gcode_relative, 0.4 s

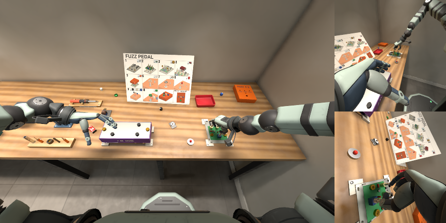R 459 -256 81, 6 -13 -99, 86 52 -1, 13, tips 15 21 91, 14 58 92, 5 36 63, -8 34 56. L 354 239 225, -56 -51 -66, -67 75 -1, 81, tips 13 10 103, 18 -89 104, 3 -89 105, -11 -90 102. Base. Head 0 52. Camera 129 0 644, 62 0 -78, 0 -100 0

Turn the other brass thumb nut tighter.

T1 G91 G1 X0.1 Y7.3 Z-26.0 A-4.6 B-2.8 C12.6 S12.9
